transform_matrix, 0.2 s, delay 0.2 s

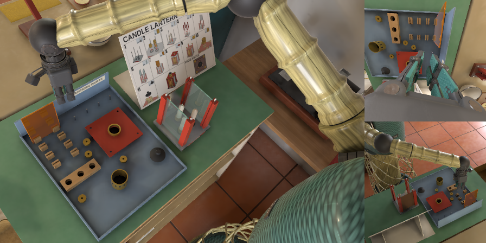R 862 81 244, 0 -1 -100, 91 -42 0, 18. Base. Camera 356 394 1056, 19 -50 -85, -79 -59 17
matrix: 0.419 0.908 -0.005 0.862 0.908 -0.419 -0.005 0.081 -0.006 -0.002 -1.000 0.244; gripper: 0.018
base: 0.000 0.000 0.000

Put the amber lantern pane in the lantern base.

matrix: 0.206 0.979 0.009 0.914 0.979 -0.206 -0.002 0.143 0.000 0.009 -1.000 0.234
